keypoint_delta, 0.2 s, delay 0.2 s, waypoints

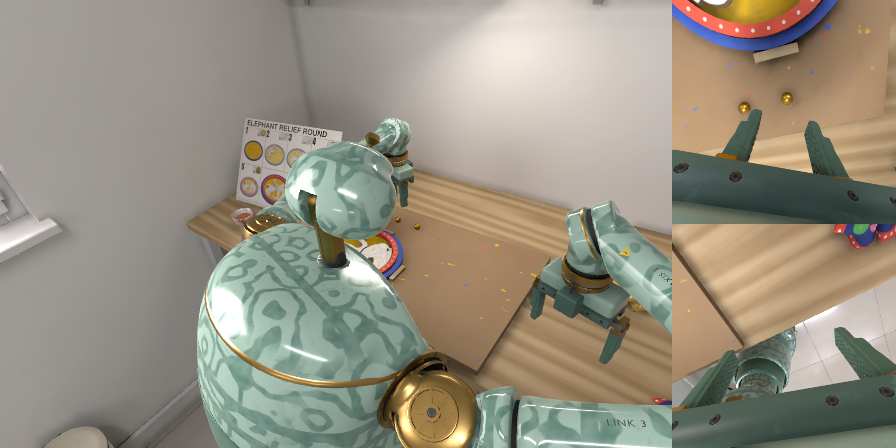R 312 601 463, 0 100 0, 57 0 -82, 110. L 97 695 1068, 1 100 -1, -38 1 92, 51. Base. Camera 1597, -8 58 81, 99 13 0

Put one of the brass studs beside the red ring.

R500500500 L497518500508499485495499517 B500500500
